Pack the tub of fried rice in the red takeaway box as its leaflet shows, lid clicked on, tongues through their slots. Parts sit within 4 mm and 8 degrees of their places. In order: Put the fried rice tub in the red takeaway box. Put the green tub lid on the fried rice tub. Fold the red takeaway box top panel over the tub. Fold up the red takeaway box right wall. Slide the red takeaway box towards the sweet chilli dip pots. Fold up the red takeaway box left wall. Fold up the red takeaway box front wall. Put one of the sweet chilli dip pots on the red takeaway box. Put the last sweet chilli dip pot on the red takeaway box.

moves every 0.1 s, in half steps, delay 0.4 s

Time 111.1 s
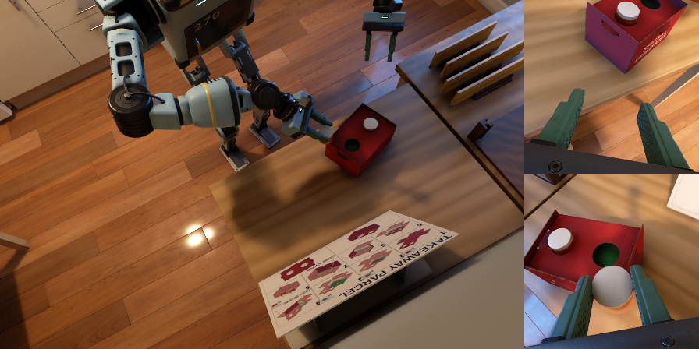C565 R517722379574564481476500403038e402672372 L558727437488564424401500516054e561694556

R558514493e558504521
R546516494
R528518498
R514520499
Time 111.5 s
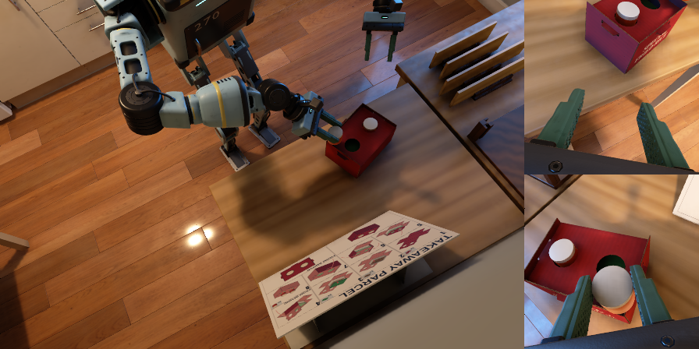C565 R526723378574564482476500403038e410673374 L558727437488564424401500516054e561694556

R506516499
R502514500
R500516500
R498518500
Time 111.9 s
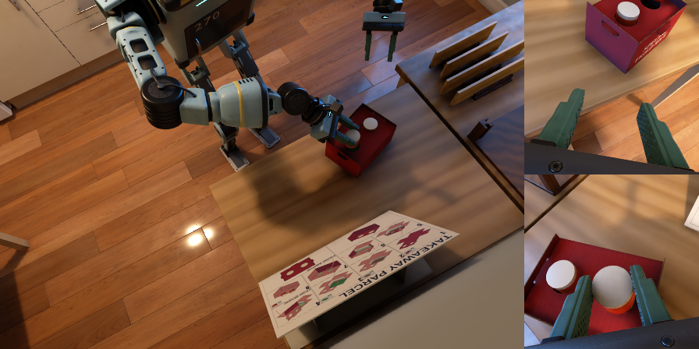C565 R536727377574564482476500403038e420674378 L558727437488564424401500516054e561694556

R498522500
R500524500
R500522500
R500514500
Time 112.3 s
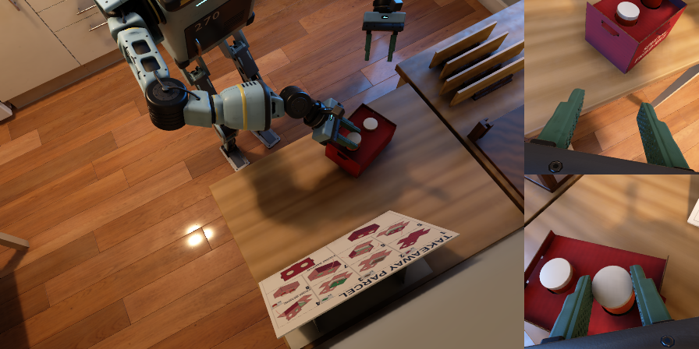C565 R537730377574564482476500403038e421677378 L558727437488564424401500516054e561694556

R500508498
hold
hold
R500502500500500500516
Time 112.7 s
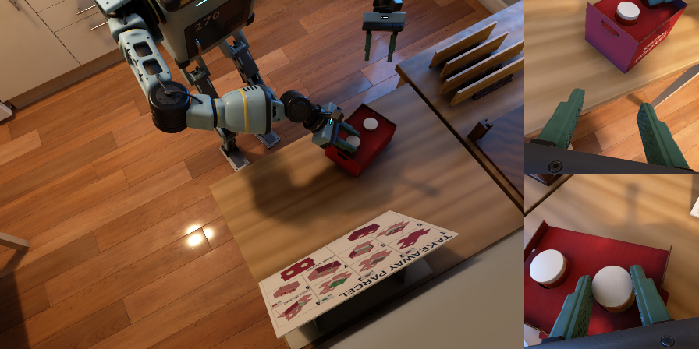C565 R537735377574564482476500403038e421680378 L558727437488564424401500516054e561694556

hold
hold
hold
R498496500
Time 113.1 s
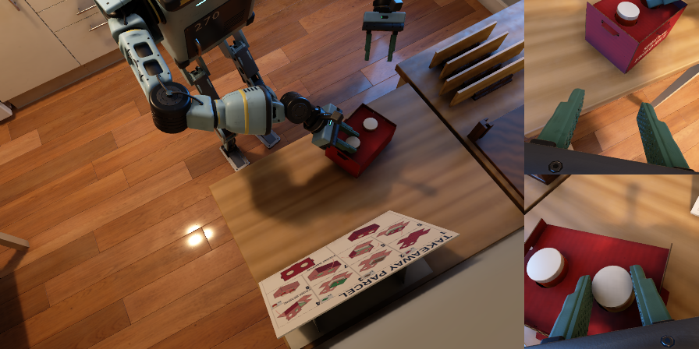C565 R537736377575564482476500403038e421681378 L558727437488564424401500516054e561694556

R490484502
R481468505e479472490
R460452511
R438442516
R424444520
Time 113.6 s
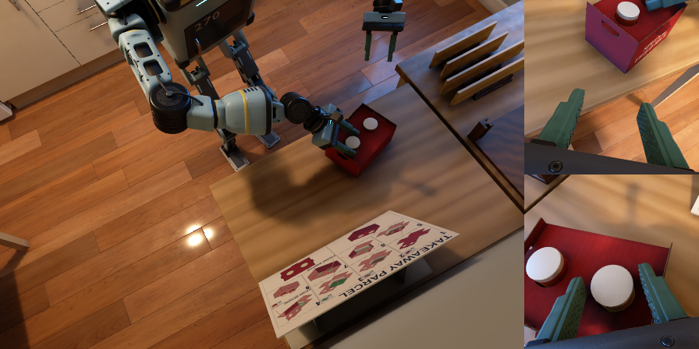C565 R537736377575564482476500403054e421681378 L558727437488564424401500516054e561694556

R423452520
R438462516e444470488
R460474511
R479488507
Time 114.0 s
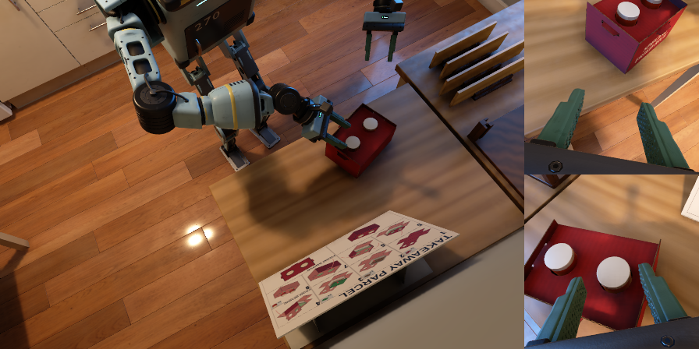C565 R528726379575564481476500403054e412674374 L558727437488564424401500516054e561694556

hold
hold
hold
hold
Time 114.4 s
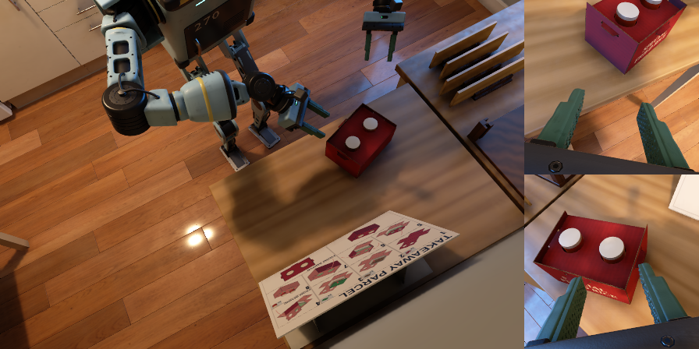C565 R515718382575564481476500403054e400669371 L558727437488564424401500516054e561693556

hold
hold
hold
hold
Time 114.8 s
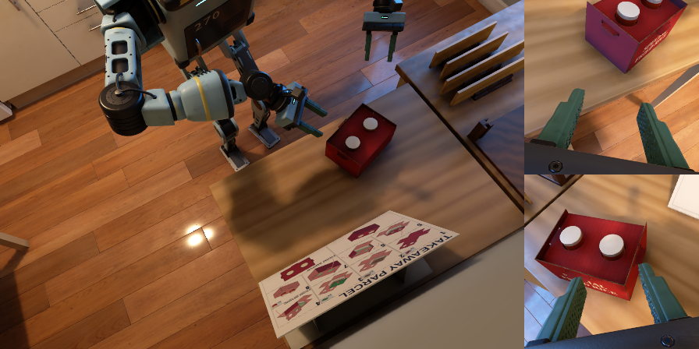C565 R514717383575564481476500403054e399668371 L558727437488564424401500516054e561693556

hold
hold
hold
hold
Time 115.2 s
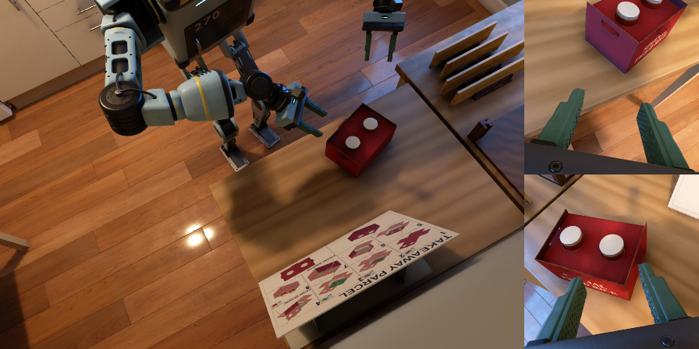C565 R514717383575564481476500403054e399668371 L558727437488564424401500516054e561693556

done
